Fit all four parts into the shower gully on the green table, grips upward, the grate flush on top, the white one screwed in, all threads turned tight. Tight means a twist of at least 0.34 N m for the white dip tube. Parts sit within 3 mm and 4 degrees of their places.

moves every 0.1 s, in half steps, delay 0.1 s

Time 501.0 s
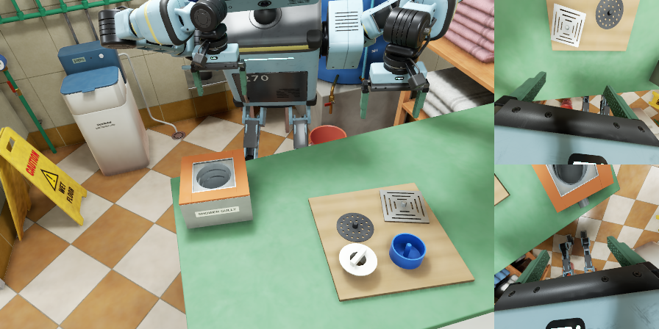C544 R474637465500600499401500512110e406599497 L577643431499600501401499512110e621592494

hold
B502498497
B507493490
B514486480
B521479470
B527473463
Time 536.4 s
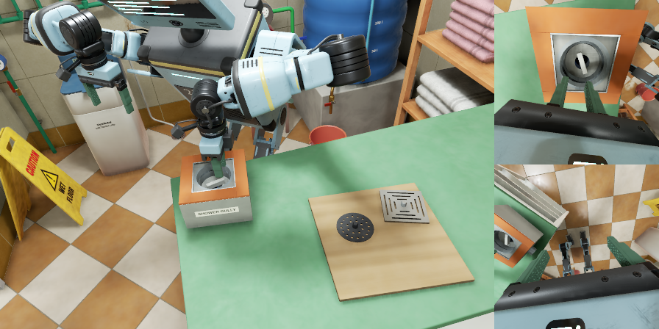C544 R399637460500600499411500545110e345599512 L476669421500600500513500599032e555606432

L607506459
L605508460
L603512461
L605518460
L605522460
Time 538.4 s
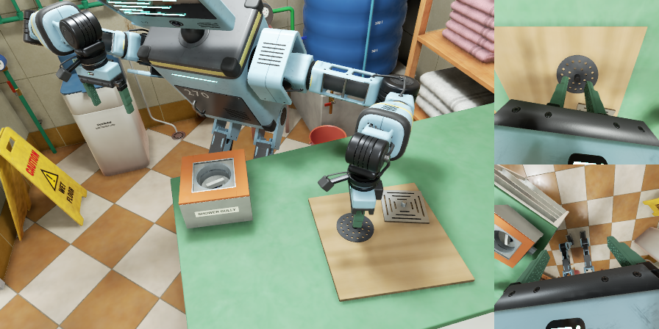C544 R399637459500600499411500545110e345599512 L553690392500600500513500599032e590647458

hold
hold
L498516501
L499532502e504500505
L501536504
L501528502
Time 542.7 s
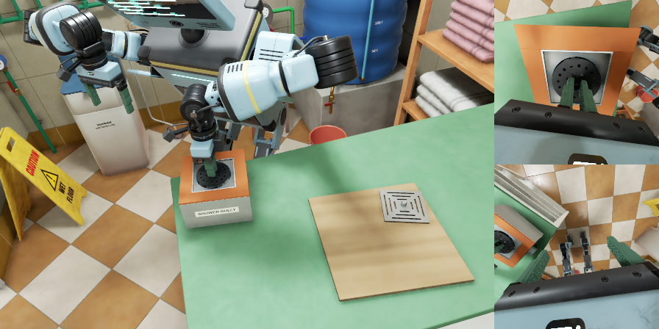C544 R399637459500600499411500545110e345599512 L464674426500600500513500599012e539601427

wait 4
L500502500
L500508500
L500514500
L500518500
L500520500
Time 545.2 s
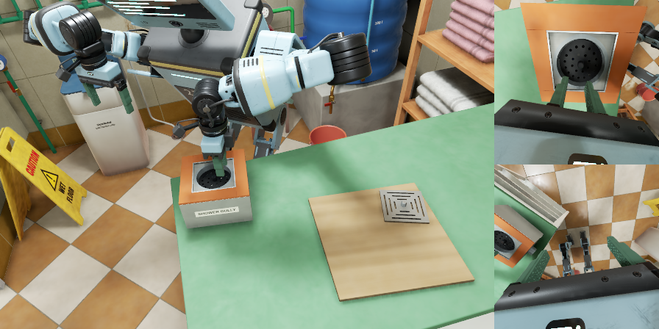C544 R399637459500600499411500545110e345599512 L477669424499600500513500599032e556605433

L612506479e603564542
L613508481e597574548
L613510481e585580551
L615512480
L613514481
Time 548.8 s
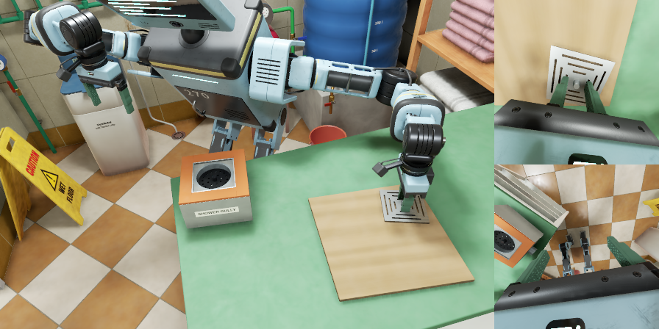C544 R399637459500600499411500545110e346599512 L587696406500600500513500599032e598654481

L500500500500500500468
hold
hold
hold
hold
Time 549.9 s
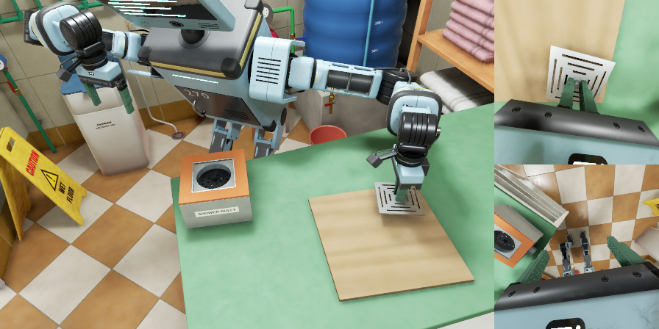C544 R399637459500600499411500545110e346599512 L581687407500600500512500599012e598653479

L400464516500494500500
L397468517501494502500e493480467
L395470517501494502500e492474463
L395470517
L395470517501496502500
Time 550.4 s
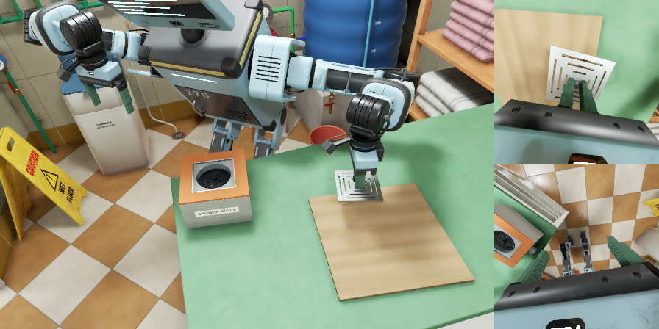C544 R399637459500600499411500545110e345599512 L551677412500600500507500600012e595648469

L395468517501494502500
L395470517501494502500
L394470515500494500500
L394470515500494500500
L395472517501494502500
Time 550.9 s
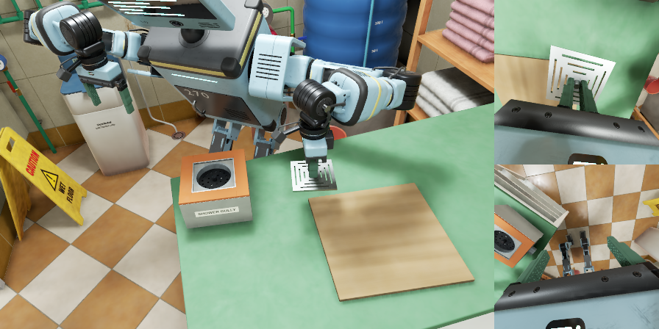C544 R399637459500600499411500545110e345599512 L526670416501600500502500600012e590640456

L393476518
L393484518501496502500e435450433
L390490516501494502500e427456433
L390496516501494502500e422460437
L390498516501494502500
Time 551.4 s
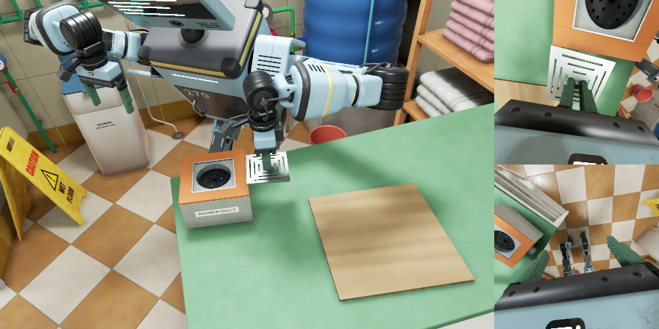C544 R399637459500600499411500545110e346599512 L495665421500600500496500600012e569624434

L391500518
L393500518500496500500
L402504515501494502500e409472463
L418508513501494502500e423486472
L444518507
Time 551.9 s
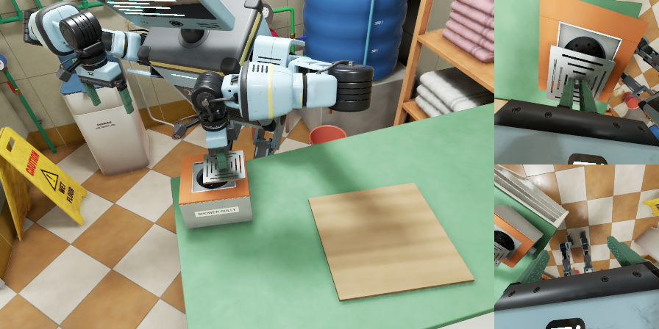C544 R399637459500600499411500545110e345599512 L469667425500600500491500600012e545615423

L470522504
L488520501
L496514501
L500508500
L502504499
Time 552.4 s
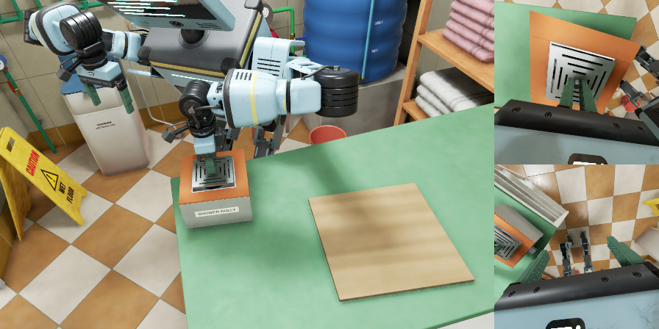C544 R399637459500600499411500545110e346599512 L464671426500600500491500600012e541616421

hold
L500500500
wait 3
L500500500
L500502500
L500506500
L500510500
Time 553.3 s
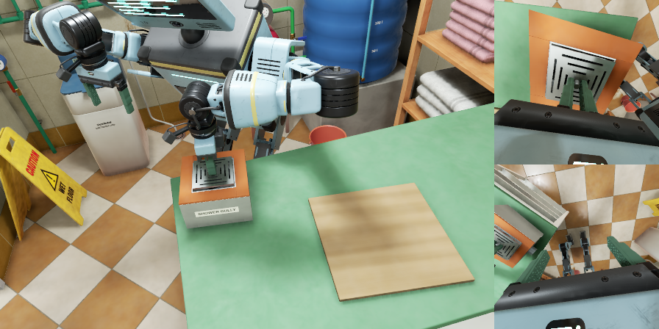C544 R399637459500600499411500545110e345599512 L464672426500600500491500600012e541616421

L500512500
L500512500
hold
hold
L500504500498500501518
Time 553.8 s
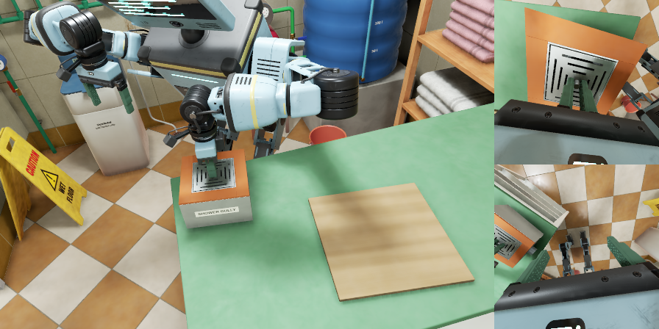C544 R399637459500600499411500545110e346599512 L464674426500600500491500600012e541617421

hold
L500502500500500500500
hold
L500496500500500500540
L500484500
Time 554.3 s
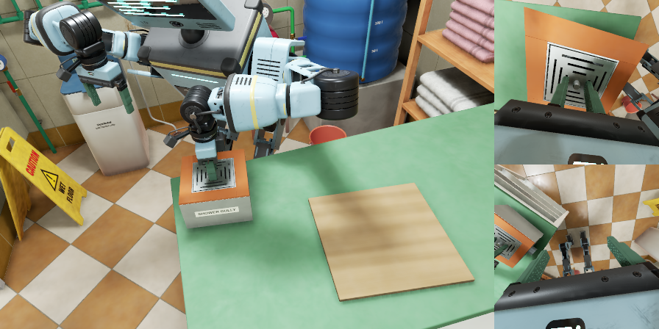C544 R399637459500600499411500545110e345599512 L464674426500600500491500600030e541617421

L501470502501500502500
L503458510501500512500e526496509
L503452520500500523500e548502516
L507450525502500529500e556504522
L505450526502500529500e554506522
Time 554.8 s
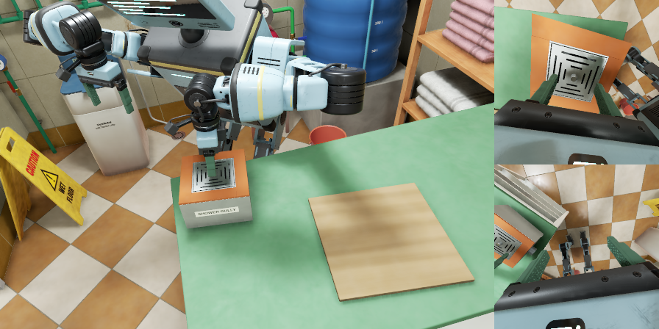C544 R399637459500600499411500545110e345599512 L465665428489599500491499600070e549616425

L503458520501500525500
L502470514501502518500
L502486508
hold
L500500500
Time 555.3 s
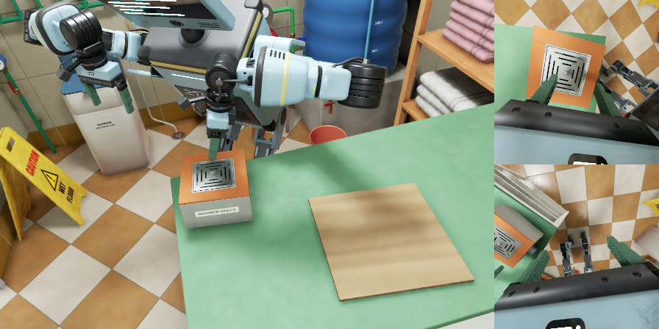C544 R399637459500600499411500545110e345599512 L466657432472596501492497600070e557617428

hold
hold
hold
hold
hold
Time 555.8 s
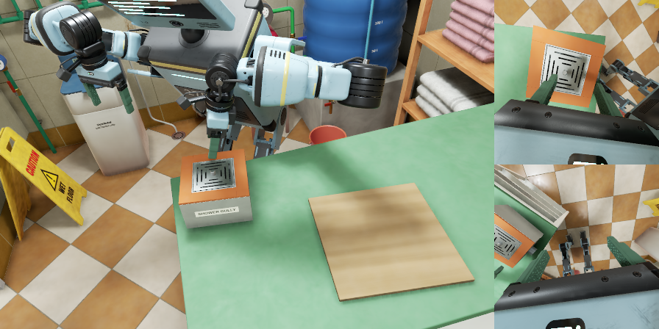C544 R399637459500600499411500545110e345599512 L466657432473596501492496600070e557617428

hold
hold
hold
hold
hold
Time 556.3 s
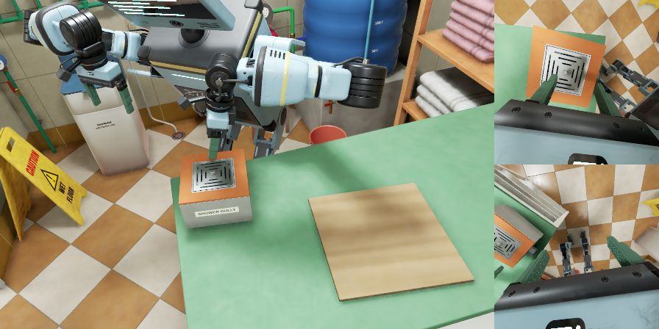C544 R399637459500600499411500545110e345599512 L466657432473596501492496600070e557617428

done
